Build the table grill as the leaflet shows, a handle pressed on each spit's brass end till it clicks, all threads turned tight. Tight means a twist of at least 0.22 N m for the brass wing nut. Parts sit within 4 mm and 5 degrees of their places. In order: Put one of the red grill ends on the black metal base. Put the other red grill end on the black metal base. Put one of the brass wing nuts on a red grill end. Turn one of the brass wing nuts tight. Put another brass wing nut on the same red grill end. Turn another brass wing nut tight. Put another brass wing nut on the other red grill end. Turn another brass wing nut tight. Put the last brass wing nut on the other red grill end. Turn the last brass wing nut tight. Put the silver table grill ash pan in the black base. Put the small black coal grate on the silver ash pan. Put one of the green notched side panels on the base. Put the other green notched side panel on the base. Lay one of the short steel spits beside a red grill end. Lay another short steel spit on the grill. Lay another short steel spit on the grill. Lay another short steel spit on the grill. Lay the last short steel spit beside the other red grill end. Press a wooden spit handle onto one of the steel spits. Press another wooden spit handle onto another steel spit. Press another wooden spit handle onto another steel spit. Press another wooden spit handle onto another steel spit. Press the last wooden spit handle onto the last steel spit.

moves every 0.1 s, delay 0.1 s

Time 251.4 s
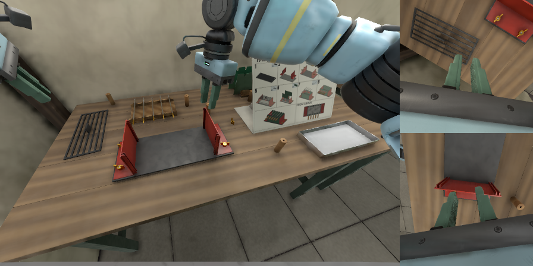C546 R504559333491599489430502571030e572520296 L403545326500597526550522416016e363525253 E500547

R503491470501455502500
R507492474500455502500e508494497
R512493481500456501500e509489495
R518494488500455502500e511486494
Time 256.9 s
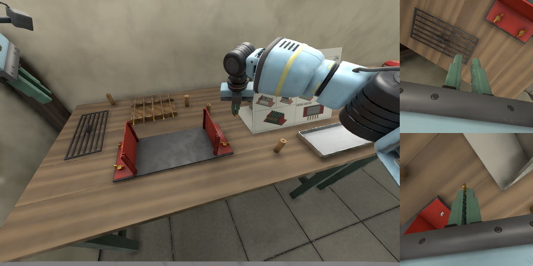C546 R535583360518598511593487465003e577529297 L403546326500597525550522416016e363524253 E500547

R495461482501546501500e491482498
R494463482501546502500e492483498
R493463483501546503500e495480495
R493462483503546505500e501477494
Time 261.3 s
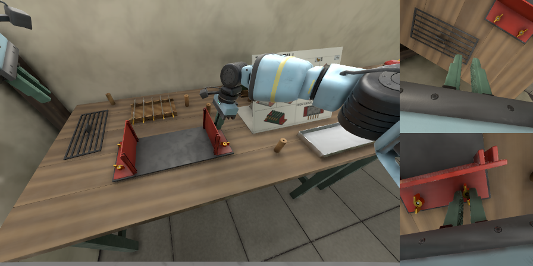C546 R516598352484599495473500596012e576531297 L403545326500597526550522416016e363524253 E500547

R501486503500500501500
R504490513
R507499521500500500488
R504508516
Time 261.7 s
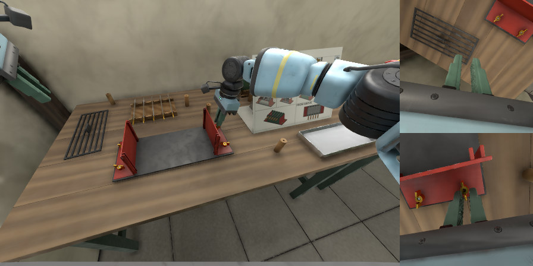C546 R518595356483598495473500596012e573532298 L403545326500597526550522416016e363524253 E500547

R502511506
R506508497501500500500e507499500
R511503493
R511500483
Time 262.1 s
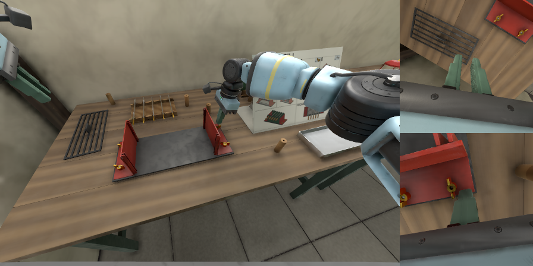C546 R520598358483598496473500596000e575533297 L403546326500597526550522416016e363524253 E500547

R508501474
R502500476
R495499483
R483500489499500500500
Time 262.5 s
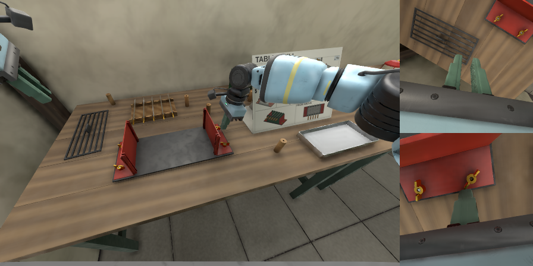C546 R522598349483599496473499596000e584530295 L403546326500597526550522416016e363524253 E500547

R474500492e484497504
R475500498e481498504
R482500505
R489500517
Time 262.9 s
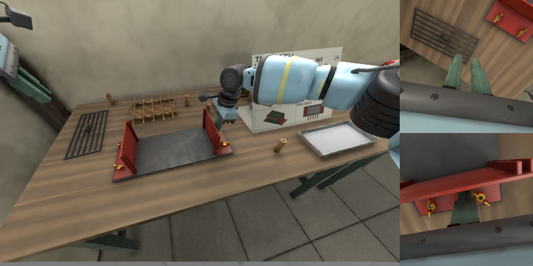C546 R513598347484599495473500596000e577529297 L403546326500597526550522416016e363524253 E500547

R491500525
R497500524
R505501517
R518501512
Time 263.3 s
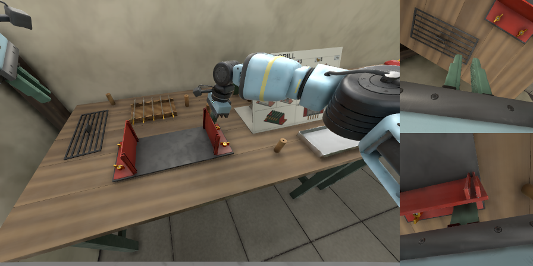C546 R511598355483598495473500596000e569533298 L403546326500597526550522416016e363524253 E500547

R526500509501500500500
R525500503
R517500495e519495497
R512500483e523490496
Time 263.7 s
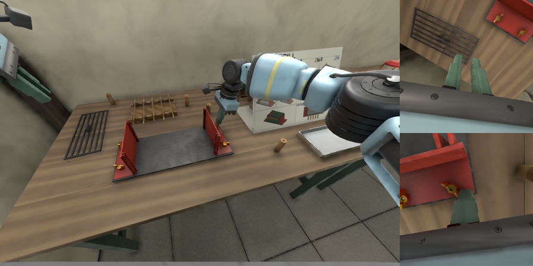C546 R520598357483598495473500596000e575533297 L403545326500597526550522416016e363524253 E500547

R509500474e530489492
R503500475e521491494
R495500483
R483500489
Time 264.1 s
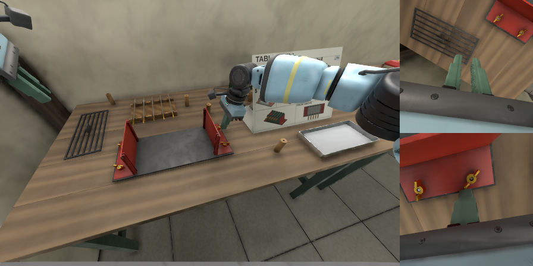C546 R522598349483599496473499596000e584529295 L403545326500597526550522416016e363524253 E500547

R473501491
R474501498
R482500505
R489500517
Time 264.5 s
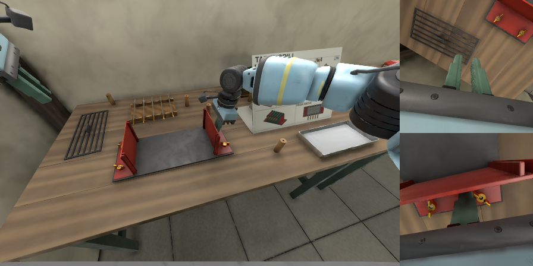C546 R513599347484599496473500596000e577530297 L403546326500597526550522416016e363524253 E500547

R491500526
R497500524
R505500517
R518500512
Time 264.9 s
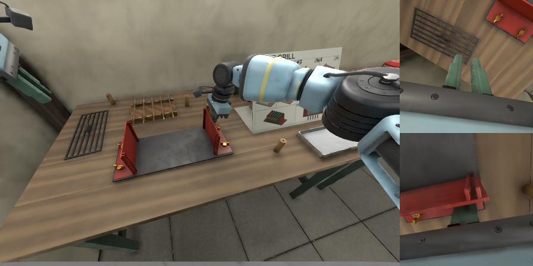C546 R511599355483598495473500596000e569534298 L403546326500597526550522416016e363524253 E500547

R526500509e513499498
R526501504e517495497
R517500495
R511500483
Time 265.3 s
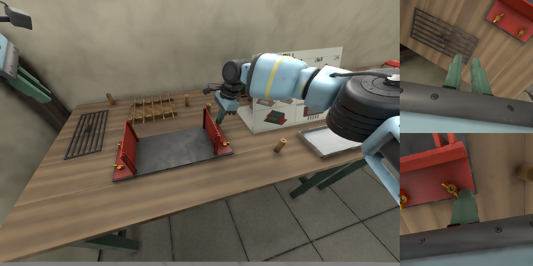C546 R520599358483598496473500596000e575532297 L403545326500597526550522416016e363524253 E500547

R509500475
R506500480
hold
hold
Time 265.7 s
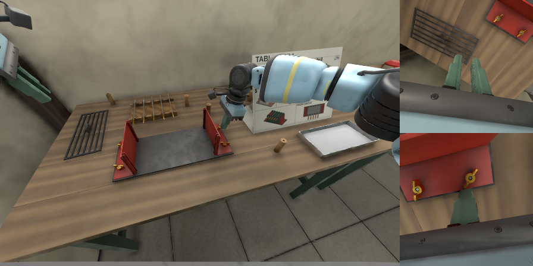C546 R523598350483599496473499596000e583530296 L403545326500597526550522416016e363524253 E500547

hold
hold
hold
R497500495
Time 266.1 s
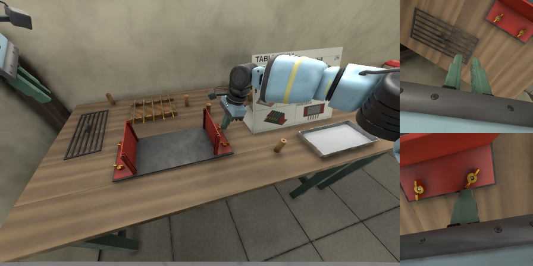C546 R523598350483598496473500596000e583530295 L403545326500597526550522416016e363524253 E500547

R493500490
R483500489
R474500491
R475500497
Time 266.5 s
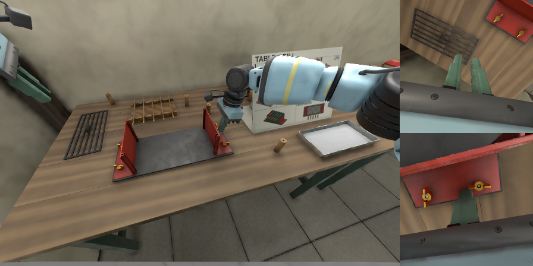C546 R516599346483599496473499596000e581530296 L403545326500597526550522416016e363524253 E500547

R482500504
R489500517
R491500526
R497500524e478506503
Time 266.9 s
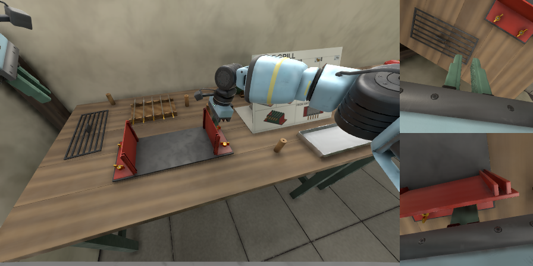C546 R511598352483598495473500596000e571533298 L403545326500597526550522416016e363524253 E500547

R505501517e489502501
R518500512
R527500509
R525500504
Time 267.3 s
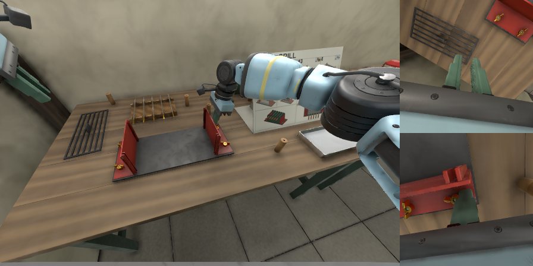C546 R517598358483598495473500596000e571533298 L403545326500597526550522416016e363524253 E500547

R517501495
R511500482
R509500474
R504500476
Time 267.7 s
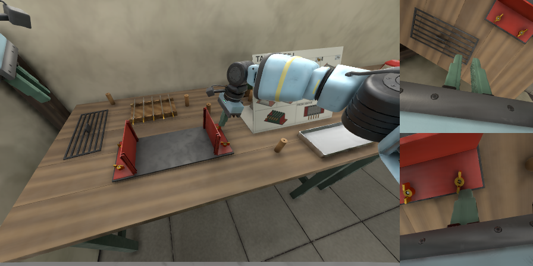C546 R522598352483599496473499596000e582531296 L403545326500597526550522416016e363524253 E500547

R495500483
R482500488e494495501
R473500491e485496503
R475500498e482500504
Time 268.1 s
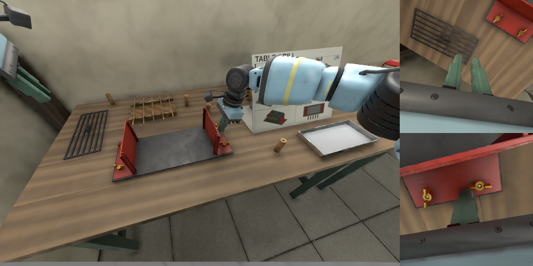C546 R516599346483599496473499596000e581529296 L403545326500597526550522416016e363524253 E500547

R483500505e483504504
R489500517e478507505
R491500526e472509505
R497500524e478508504
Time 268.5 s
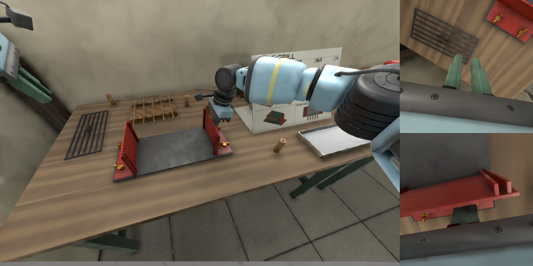C546 R511599352483598495473500596000e571532298 L403546326500597526550522416016e363524253 E500547

R505501517e489505502
R517500512
R526500509
R526500503
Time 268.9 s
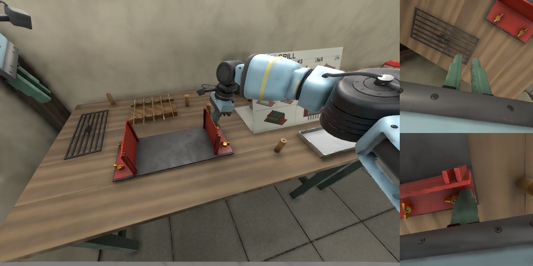C546 R517599358483598495473500596000e571534298 L403545326500597526550522416016e363524253 E500547

R517499497
R508492498
R501487499500498500519
R491490490502490500500
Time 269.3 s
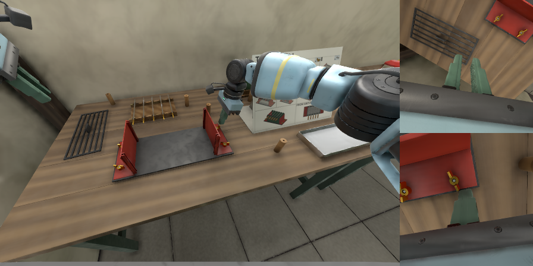C546 R521596357483598496472499596000e575532297 L403545326500597526550522416016e363524253 E500547

R484499481503484499500
R488507486502488499500
R495512495501495500481
R500510499500499500500
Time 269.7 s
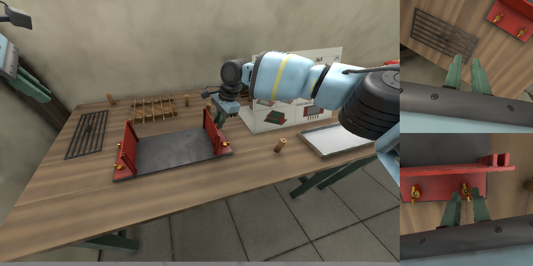C546 R516598352485599496457497590014e577532297 L403545326500597526550522416016e363524253 E500547

R501505500
Re497497501
R501501500499503500500
R501501500498514499500
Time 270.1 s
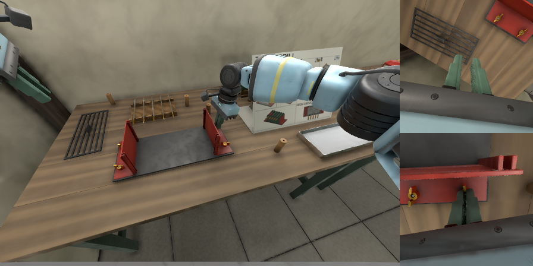C546 R516599352484599496458497591003e576531297 L403545326500597526550522416016e363524253 E500547

R501501500496526499500
R501501500495529499500
R501501500495527499500
R501501500496522499500
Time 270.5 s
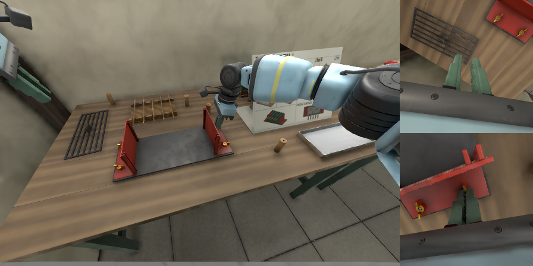C546 R516599352484599496494503600003e576531297 L403545326500597526550522416016e363524253 E500547

R501501500497517499500
R501501500498510499500
hold
hold
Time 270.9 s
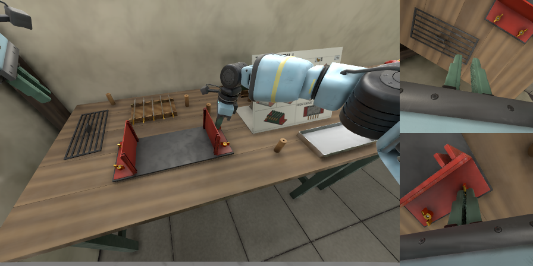C546 R516599352484599497509505600003e576530297 L403545326500597526550522416016e363524253 E500547

R501501500499502499513
hold
hold
hold
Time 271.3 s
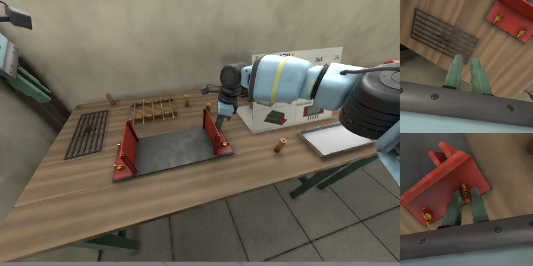C546 R517599352485599496510506599016e576531297 L403545326500597526550522416016e363524253 E500547

R499497500e498496500
R500486500e499490498
R503475499500497500500e504486496
R519476495500484500500e515489495
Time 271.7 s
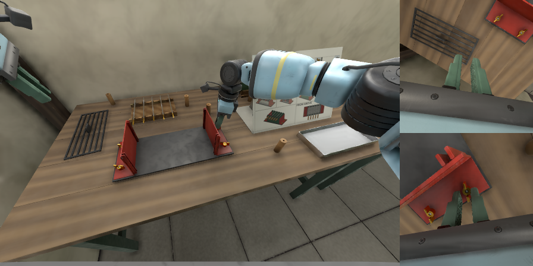C546 R517593352485599496509505599016e576527296 L403546326500597526550522416016e363524253 E500547

R536485490501469499510e528493492
R548491488502460499500e535495490
R553494487502456498500e535497489
R554496487501454498500e535498486
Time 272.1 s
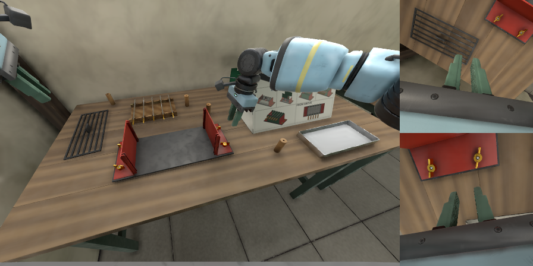C546 R536588347491599491456504589026e590524292 L403545326500597526550522416016e363524253 E500547

R553496487502454499500
R553495488502455499500
R554496488502454499500
R554495488502454499500e534500478
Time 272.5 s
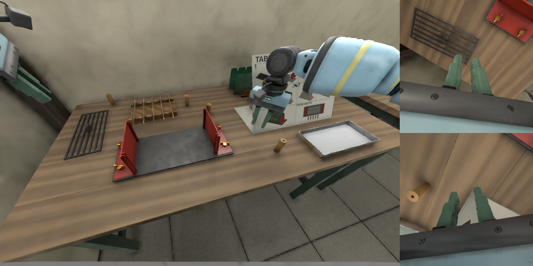C546 R559586342499600490409503541026e606525285 L403546326500597526550522416016e363524253 E500547

R553495488503454500500e535499474
R553495488503454501500e533501474
R553495489502454501500e531502472
R552496489502454500500
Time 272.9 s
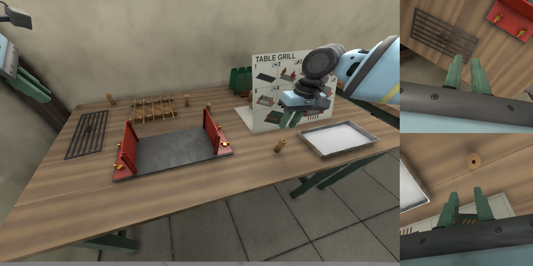C546 R583584337503600495403502475026e620525273 L403545326500597526550522416016e363524253 E500547

R552496488502454500500
R552495489502455501500
R550495489501455502500e521504471
R550496489501455501500
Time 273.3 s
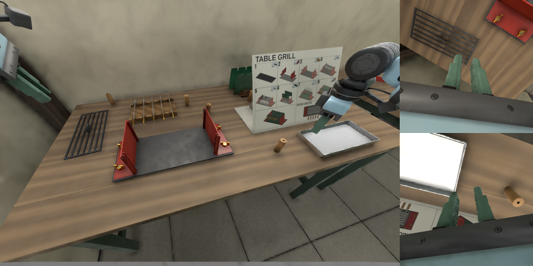C546 R605582332503600499440501420026e631528260 L403545326500597526550522416016e363524253 E500547

R549496489501456501500
R548496489500457501500
R546496489500459501500
R539496491500465501500
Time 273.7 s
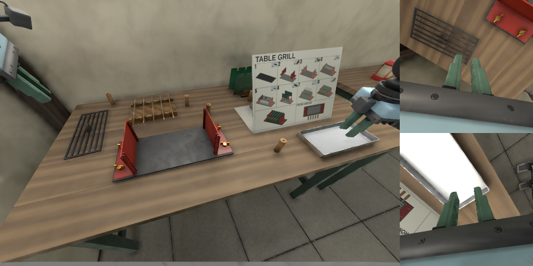C546 R626580327501600500500500400026e637531250 L403545326500597526550522416016e363524253 E500547

R529497493500474501500
R517498497500484500500
hold
hold
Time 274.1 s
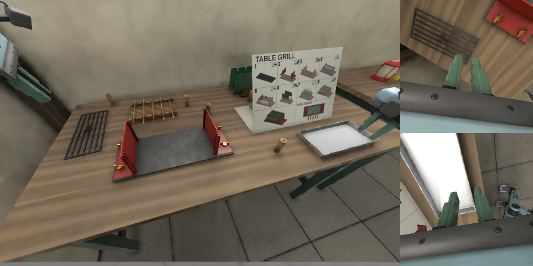C546 R634579325500600500526500403026e638532248 L403545326500597526550522416016e363524253 E500547

hold
hold
R505511500500500500496e500498499
R510522501e501504499
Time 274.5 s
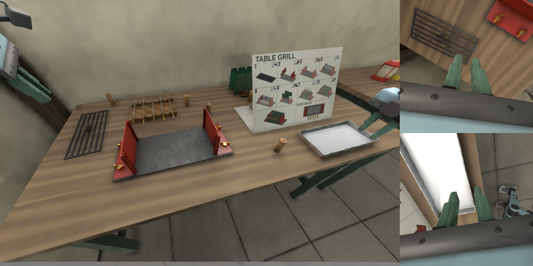C546 R635581325500600500526500403026e638532248 L403545326500597526550522416016e363524253 E500547

R514531502e501509499
R516536503501499500500e500508501
R514535502e501508502
R509529502
